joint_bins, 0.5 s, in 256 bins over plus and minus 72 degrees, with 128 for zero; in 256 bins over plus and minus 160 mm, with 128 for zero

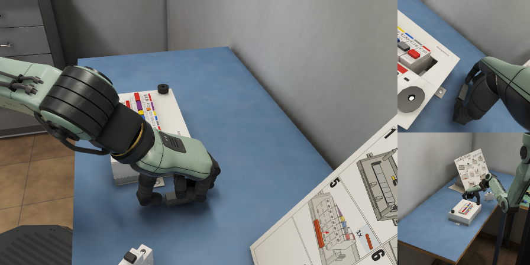R joints 96 13 87 31 -78 -53, 135 -537 14, 3 1 -100, 72 -69 1, 38, tips 21 16 137, 20 94 136, 8 53 79, -13 51 71. Torso joints 741. Base. Camera -196 -732 451, 71 35 -61, 46 -89 3

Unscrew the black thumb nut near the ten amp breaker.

128 129 137 127 120 133 79 127 132 125 128 128 128 128 127 134 128 126 133 128 128 128 128
